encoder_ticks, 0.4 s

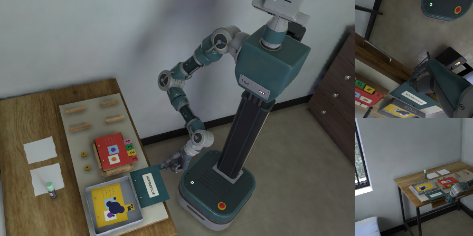R joints 18 33 -67 111 -8 -91 -84, 425 -133 778, 85 -45 -28, -25 13 -96, 0, tips 14 43 124, 21 54 125, 6 54 125, -9 40 61, -20 39 55. Torso joints 743. Base. Camera 1039 298 2010, -54 -35 -77, -64 76 10
2254,2420,1280,3314,1963,1008,1087,0,14,43,124,21,54,125,6,54,125,-9,40,61,-20,39,55,743,0,0,2048

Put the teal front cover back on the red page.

2259,2419,1248,3367,1854,941,1098,0,21,79,101,20,36,116,4,36,114,-10,41,57,-21,40,52,743,0,0,2048
